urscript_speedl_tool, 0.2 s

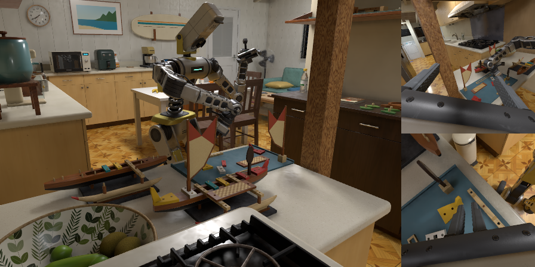R 29 435 1258, -58 81 -6, -10 0 100, 15. L 282 65 1700, 0 7 -100, -92 38 3, 110. Base. Camera 1276, 0 29 96, 100 0 0

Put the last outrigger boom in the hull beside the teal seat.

speedl(in_tool([-0.035, 0.121, 0.042, -0.06, -0.05, 0.10]), a=5) # right
rq_move(221) # right
speedl(in_tool([0.000, 0.000, 0.000, 0.00, 0.00, 0.00]), a=5) # left
rq_move(0) # left
set_base([0.000, 0.000, 0.00])
